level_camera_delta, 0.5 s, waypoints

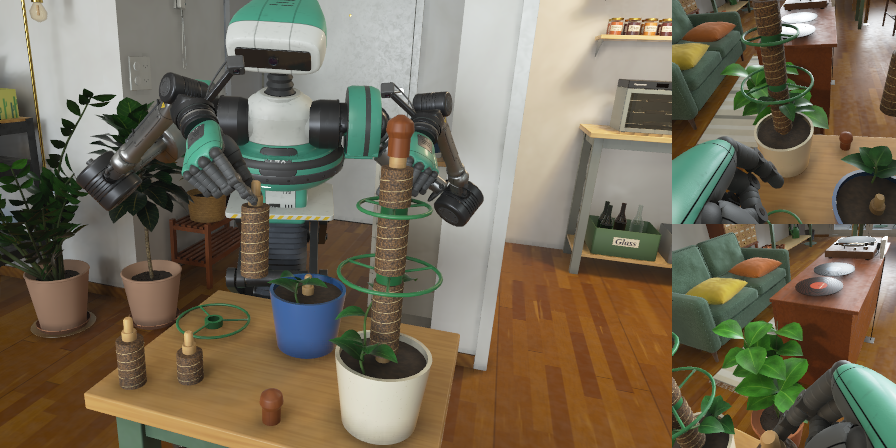R -118 196 750, 66 75 -9, -13 0 -99, 9, tips 15 28 125, 17 59 126, 6 44 64, -10 41 57, -21 41 52. L 106 239 951, -49 87 -9, -16 1 99, 49, tips 15 -3 124, 15 -91 125, 6 -44 74, -10 -40 66, -21 -39 60. Base. Camera 516, 1 30 95, 100 -4 0

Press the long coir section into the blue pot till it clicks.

R551426564501505500491t502518495i502483494m500501498r500502498l500501499 L500500500500500500499t500500500i500500500m500500500l500500500 B500500500
